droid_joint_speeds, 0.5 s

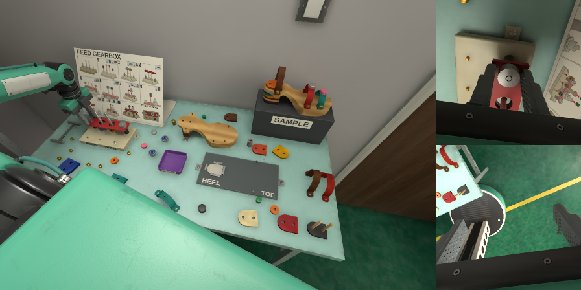R joints 148 61 -120 97 -62 108 -147, 495 -412 522, 0 0 -100, 0 -100 0, 110. L joints 9 90 -33 72 97 -67 83, 407 786 74, 0 0 -100, 97 22 0, 33. Torso joints 676. Base. Head 27 52. Camera 120 35 660, 55 28 -79, 46 -89 0

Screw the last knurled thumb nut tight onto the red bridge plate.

[0.00, 0.00, 0.00, 0.00, 0.00, 0.00, 0.00, 0.00, -0.01, 0.01, -0.01, 0.00, 0.01, 0.01, 2.08, 0.70, 0.000, 0.000, 0.000, 0.000, 0.00, 0.00]
